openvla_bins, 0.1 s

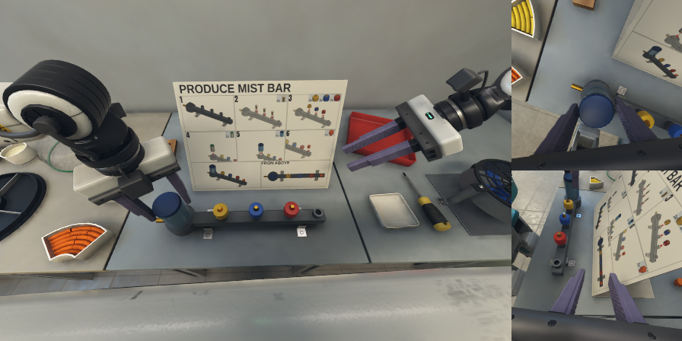R 237 -33 424, -69 38 62, 8 -81 58, 45. L -197 80 387, 0 59 81, 85 -43 31, 68. Base. Head -3 54. Camera 484, 0 -59 -81

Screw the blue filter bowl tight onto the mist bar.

128 128 128 128 128 128 90 128 128 128 128 104 95 136 128 128 128 128 128
